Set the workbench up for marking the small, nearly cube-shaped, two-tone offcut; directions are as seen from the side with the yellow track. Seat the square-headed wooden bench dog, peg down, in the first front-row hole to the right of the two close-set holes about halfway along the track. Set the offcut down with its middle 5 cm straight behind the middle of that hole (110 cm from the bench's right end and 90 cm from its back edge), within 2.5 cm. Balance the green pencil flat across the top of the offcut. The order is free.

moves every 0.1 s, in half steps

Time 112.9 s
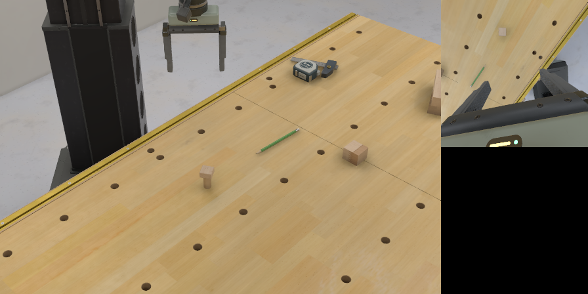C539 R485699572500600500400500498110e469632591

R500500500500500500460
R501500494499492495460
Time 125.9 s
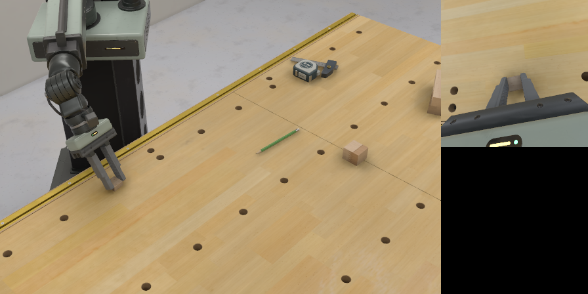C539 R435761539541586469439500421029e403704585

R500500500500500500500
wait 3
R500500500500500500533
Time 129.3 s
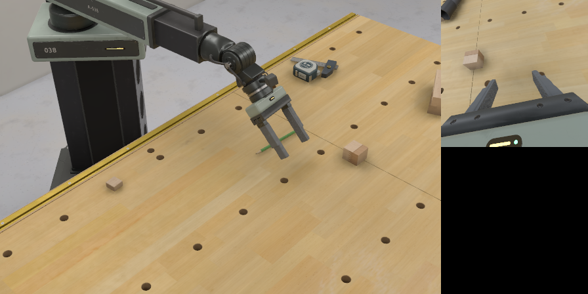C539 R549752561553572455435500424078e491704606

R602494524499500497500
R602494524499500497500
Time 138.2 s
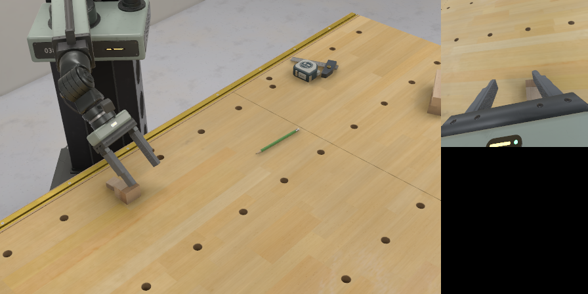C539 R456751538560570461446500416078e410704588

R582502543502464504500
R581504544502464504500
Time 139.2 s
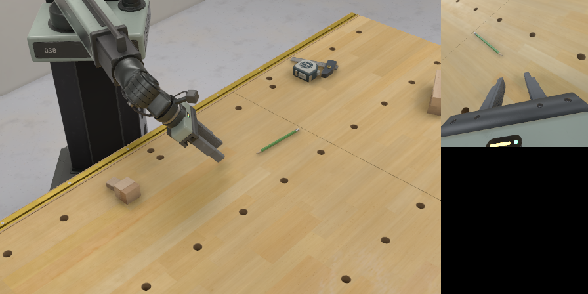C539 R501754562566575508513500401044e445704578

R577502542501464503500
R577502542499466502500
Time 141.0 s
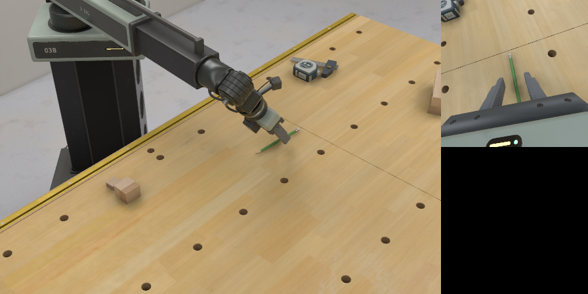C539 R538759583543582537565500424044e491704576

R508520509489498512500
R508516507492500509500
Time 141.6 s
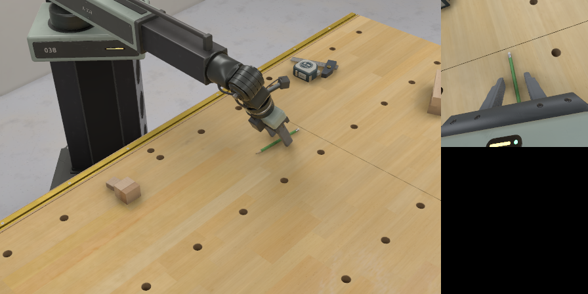C539 R539762585537587532565500424044e496704580

R500500500500500500460
R500500500500500500460
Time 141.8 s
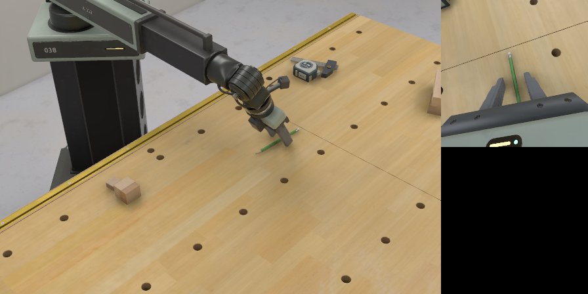C539 R539762585537587532565500424044e496704580

R500500500
hold
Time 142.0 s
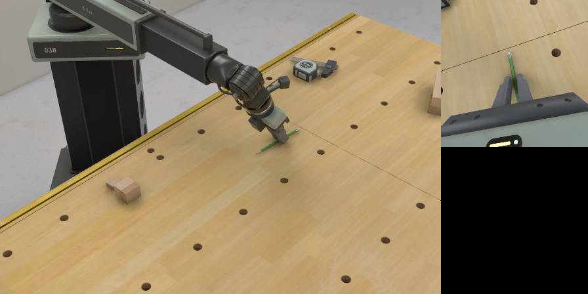C539 R539762585537587532565500424007e496704580

R500500500500500500485
hold
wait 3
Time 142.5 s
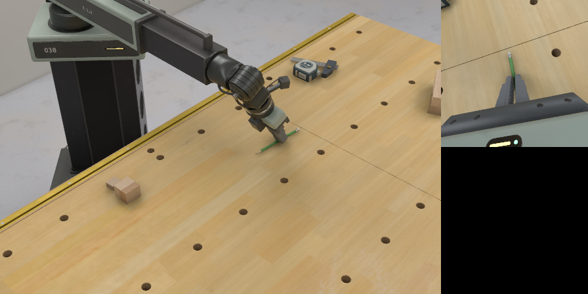C539 R539762585537587532565500424007e496704580

R500494500
R500482500e498482499
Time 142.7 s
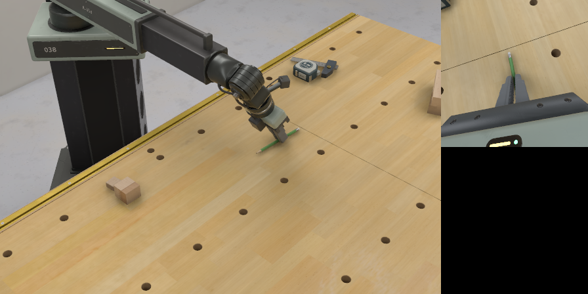C539 R539761585537587532565500424007e496703580

R500468500e500468500
R500460500e500460500
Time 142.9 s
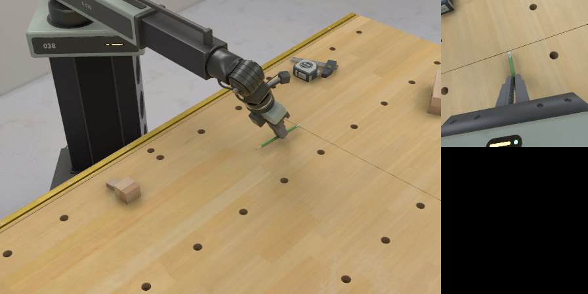C539 R539757585537587532565500424007e496700580

R500462500e500464500
R500476500e500476500
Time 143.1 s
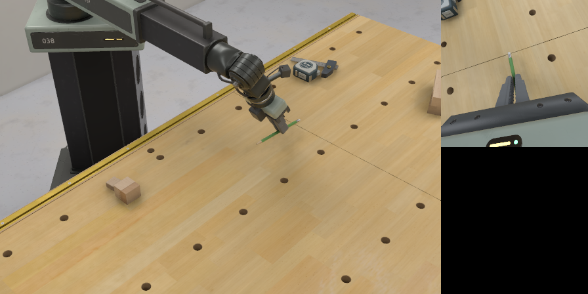C539 R539753585537587532565500424007e496696580

hold
hold
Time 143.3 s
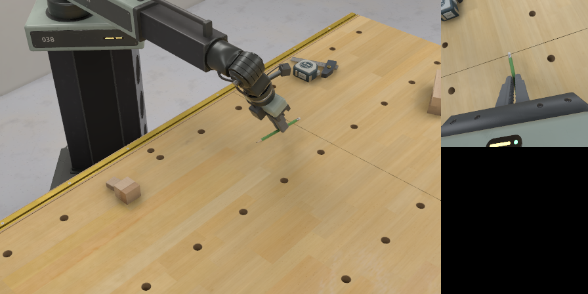C539 R539753585537587532565500424007e496695580

hold
hold
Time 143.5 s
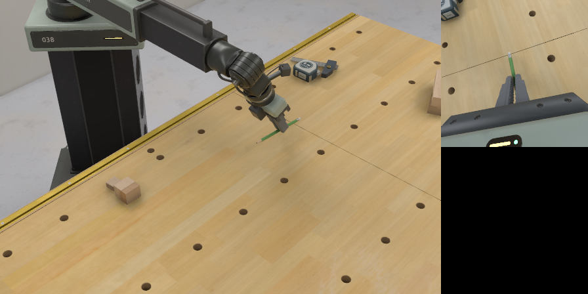C539 R539753585537587532565500424007e496695580

R483500490500508500500
R462498478501518498500
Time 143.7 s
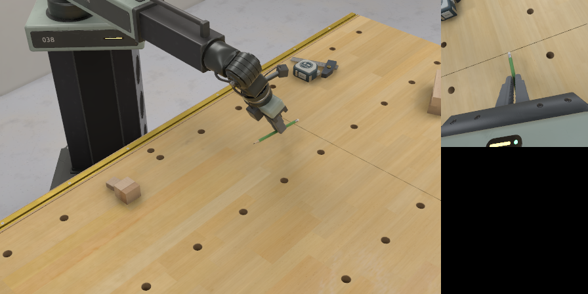C539 R537753583539587531562500422007e495695580

R442496469502526497500
R429496459501532498500
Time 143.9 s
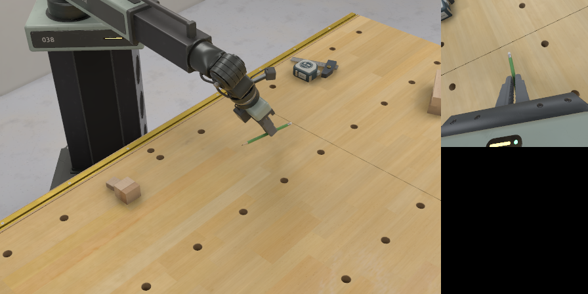C539 R530752579543586527553500415007e487695580

R422498455501534498500
R420498454501536498500
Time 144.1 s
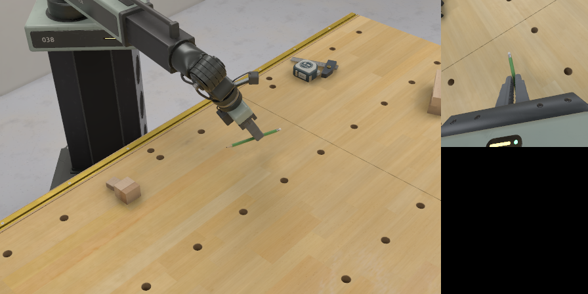C539 R521752574547585521541500409007e476695579

R420496454501536498500
R420496454501536498500
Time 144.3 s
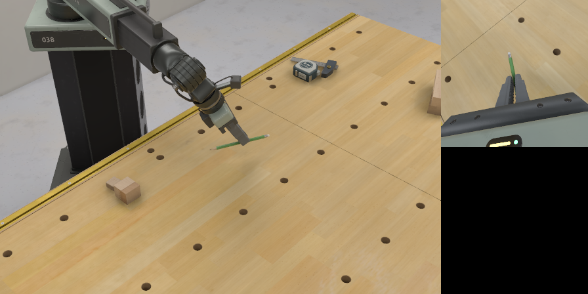C539 R512752568551585515528500404007e466695579

R420498454499536497500
R419498456499536497500
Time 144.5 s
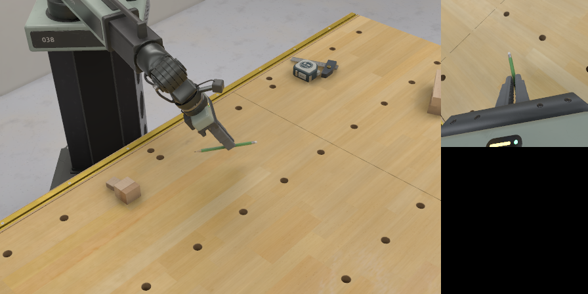C539 R503751563553584507514500401007e456695579

R418496455499536497500
R419498453499536497500
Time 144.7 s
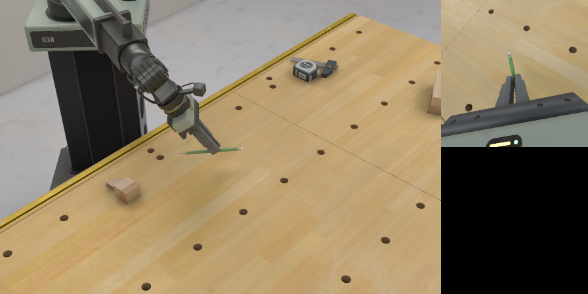C539 R494751558555583500500500400007e447695580

R419498453499538497500
R419498453499538497500
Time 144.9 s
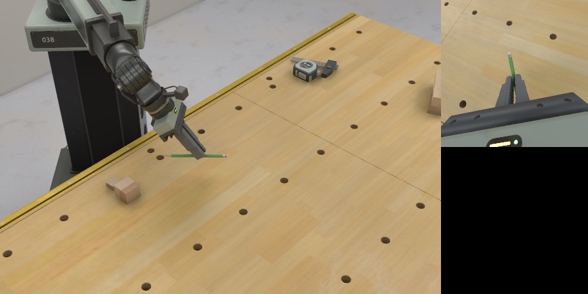C539 R485750553555583492485500401007e439695580

R419498453499536497500
R420498454499536497500
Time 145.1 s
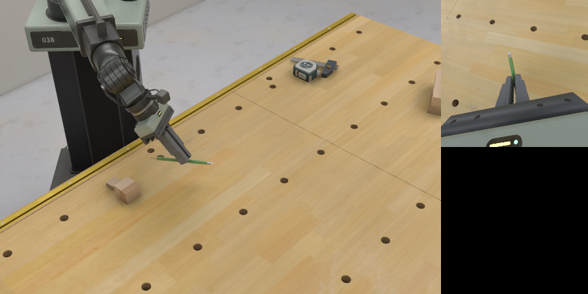C539 R476750547555582484472501404007e431695581

R419496456498536499500
R418496455498536499500
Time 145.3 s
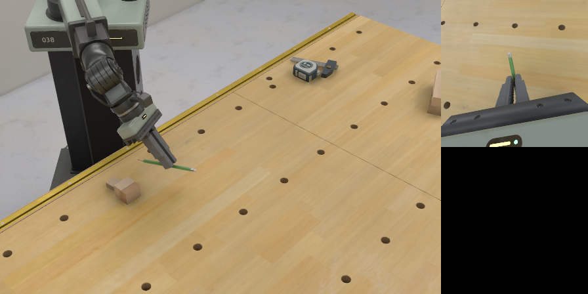C539 R466749542553582477459500409007e424695581

R416496454497536498500
R419496456497536498500
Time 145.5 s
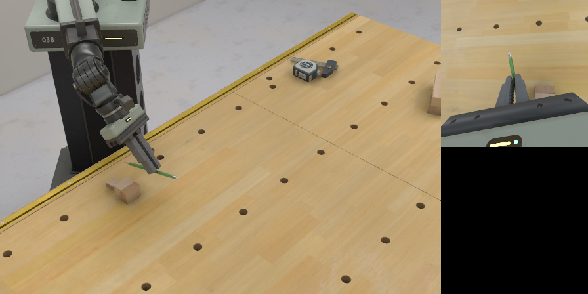C539 R457749537550581469446500416007e418695582

R428496461498534499500
R438496467498528499500
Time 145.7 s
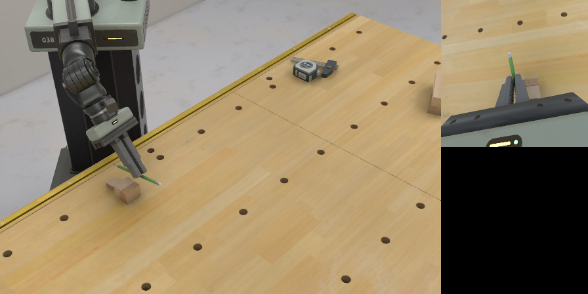C539 R449749533547580462436501423007e413695582

R454498476497520501500
R472498484499512502500
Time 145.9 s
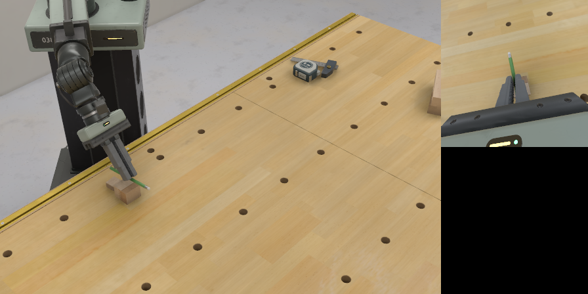C539 R445748530544580459432500427007e410695582

R488500493500506500500
R497500498
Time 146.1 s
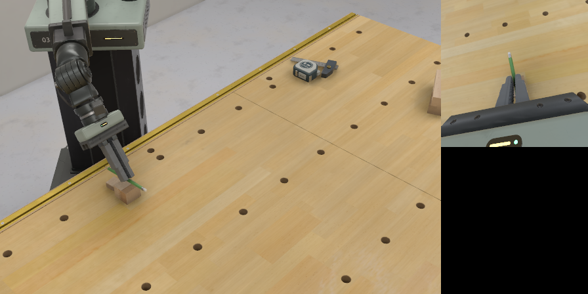C539 R444749530543580458430500428007e409695582

hold
hold
R500506500504500505500
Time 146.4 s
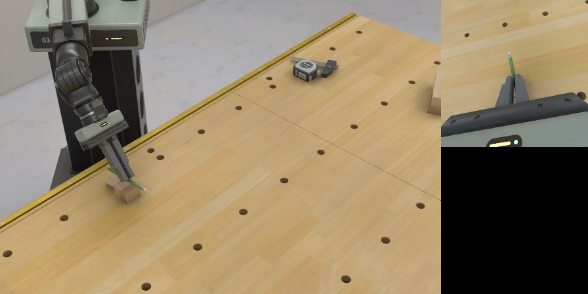C539 R444748530543580458430500428007e409695582

R500512500508500507500
R501514498508500507500
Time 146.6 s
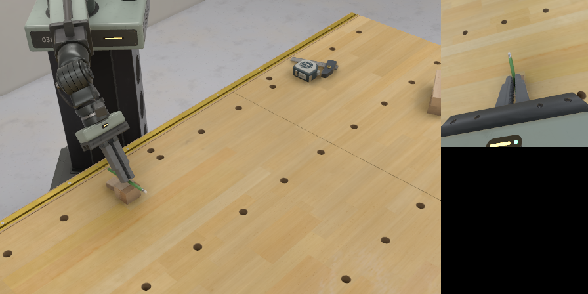C539 R444750530541582460430500428007e411695581

R500514500507500508500
R500512500507500508500
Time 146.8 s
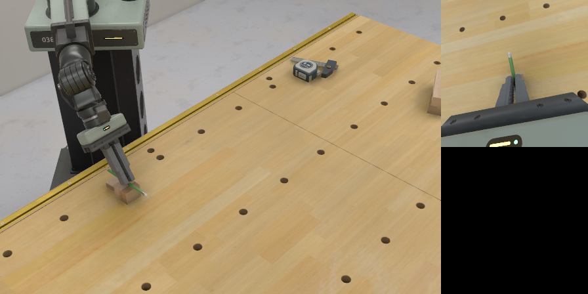C539 R444751530539584463430500428007e412695579

R500510500506500506500
R500506500
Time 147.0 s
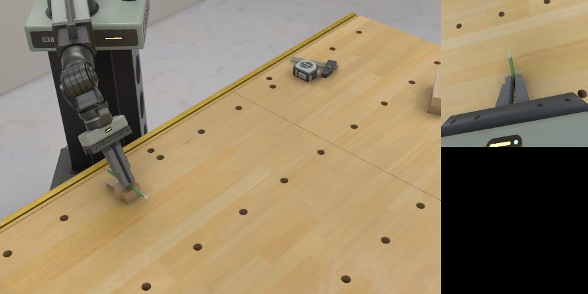C539 R444752530537586464430500428007e413695578

R500504500502500501540
R500502500502500501540
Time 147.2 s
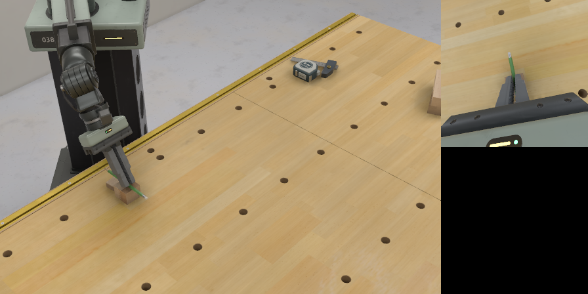C539 R444753530536586465430500428007e413695577

R500502500502500501540
R500500500500500500540
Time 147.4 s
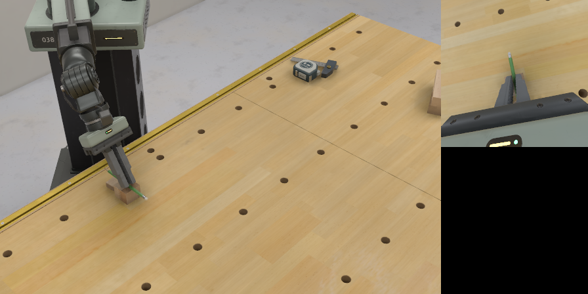C539 R444753530536587466430500428024e414695577

R500500500500500500526
hold
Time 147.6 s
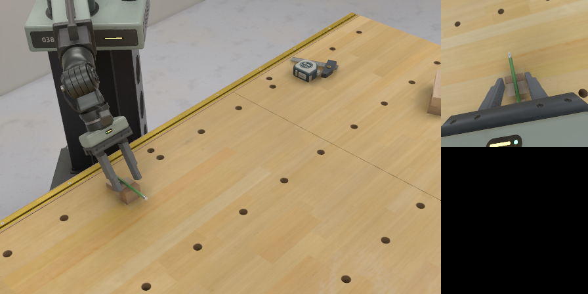C539 R444753530536587466430500428047e414695577

hold
hold
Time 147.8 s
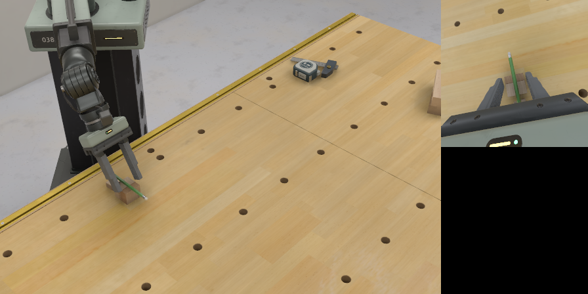C539 R444753530536587466430500428050e414695577

hold
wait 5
R500496500
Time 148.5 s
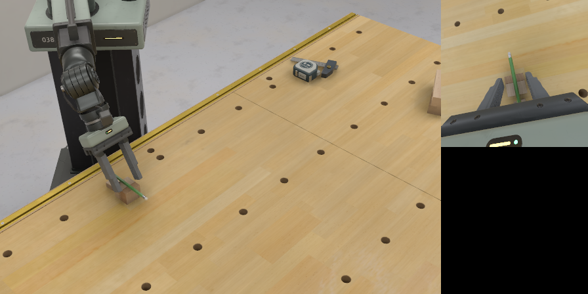C539 R444753530536587466430500428050e414695577

R500484500e501484503
R500468500e501468503
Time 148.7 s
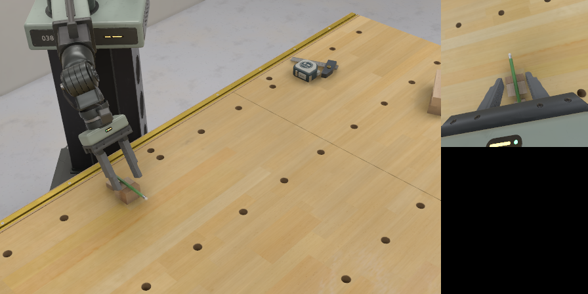C539 R444751530536587466430500428050e414693577

R500452500e497460505
R500444500e495456509
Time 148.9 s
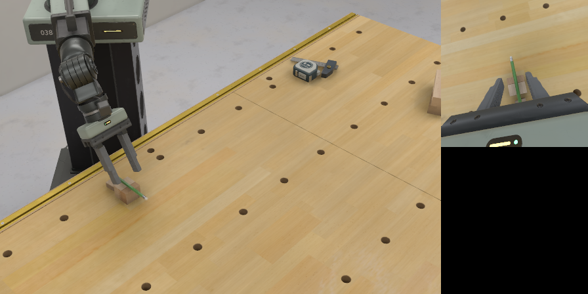C539 R444745530536586465430500428050e414689577

R500444500e496456507
R500448500e500458504
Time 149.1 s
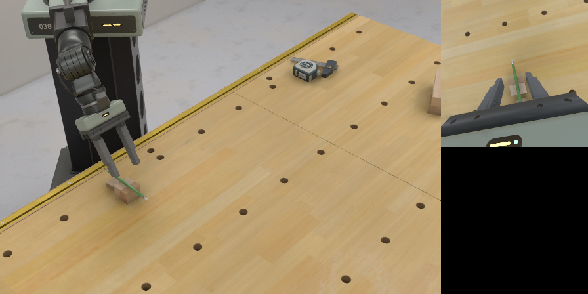C539 R444740530537586465430500428050e413684578

R500448500e500458504
R500452500e502458501
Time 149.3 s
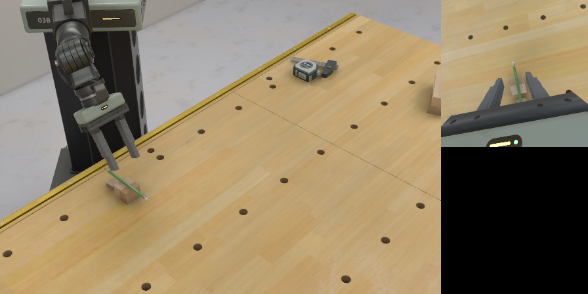C539 R444735530537586465430500428050e413679578

R500464500502500504500e506460497
hold
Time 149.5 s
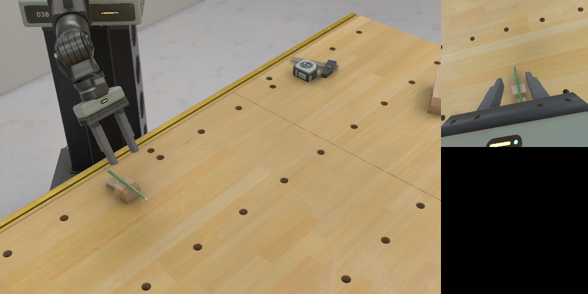C539 R444732530535587465430500428050e414674577

hold
hold
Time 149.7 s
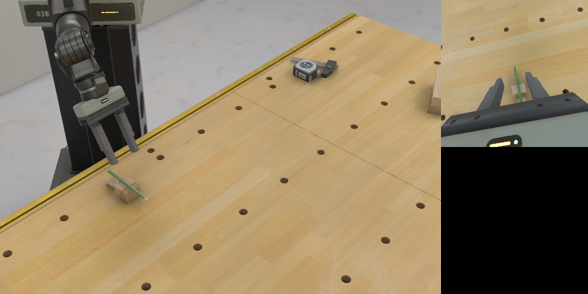C539 R444732530535587466430500428050e414673577

hold
hold
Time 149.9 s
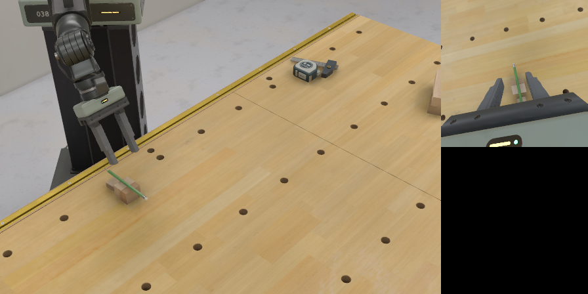C539 R444732530535587465430500428050e414674577

hold
hold
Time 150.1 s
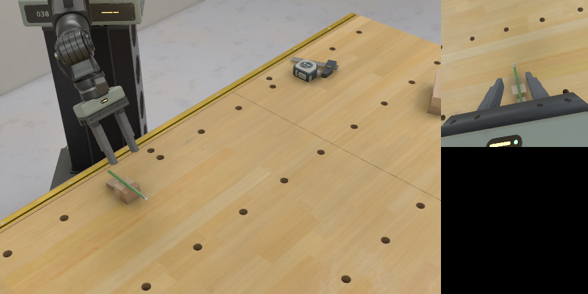C539 R444732530535587465430500428050e414674577

hold
hold
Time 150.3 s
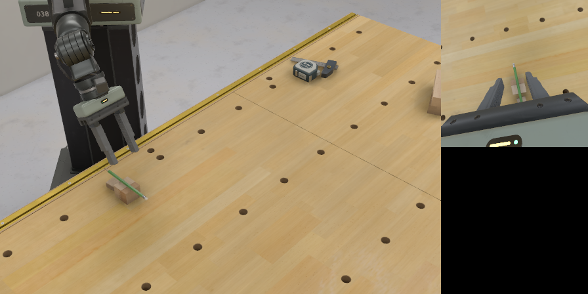C539 R444732530535587465430500428050e414674577

hold
hold
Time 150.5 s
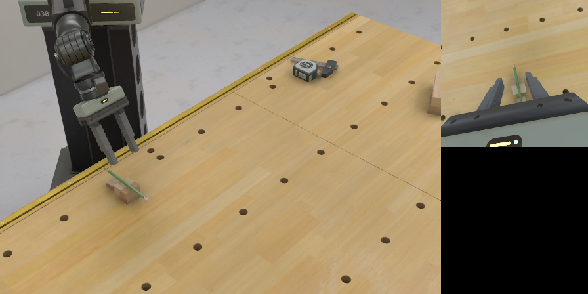C539 R444732530535587465430500428050e414674577

done
